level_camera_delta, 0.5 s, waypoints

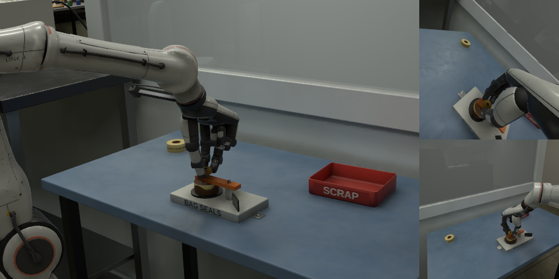R -35 483 1308, 1 100 -1, 45 0 89, 19, tips 21 46 176, 34 85 178, 9 87 177, -14 61 79, -31 59 72. Base. Camera 569, -2 30 95, 100 5 0

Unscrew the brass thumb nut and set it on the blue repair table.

R500500500500424501484t500517495i497491498m500493498r500500500l501499501 B500500500
